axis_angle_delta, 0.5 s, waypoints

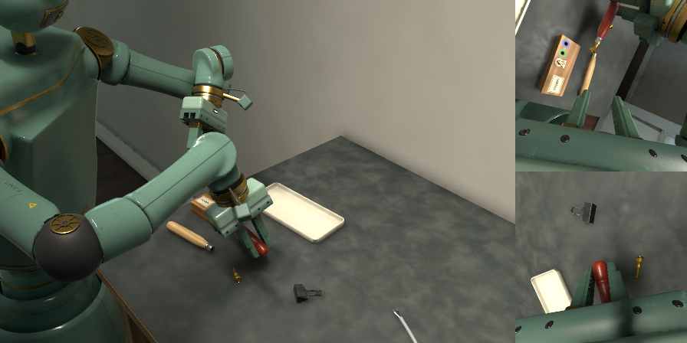R 593 -107 62, 36 5 -93, -66 -69 -29, 21. L 434 34 149, -2 -68 -73, -27 -70 66, 34. Camera 774 -886 740, -19 82 -54, 98 21 -2

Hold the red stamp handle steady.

right position: -3.0 1.8 1.0; rotation: 0.84 -0.38 0.38 22.0; gripper: 1.1
left position: 0.1 -1.6 -1.0; rotation: 0.16 0.78 0.60 3.9
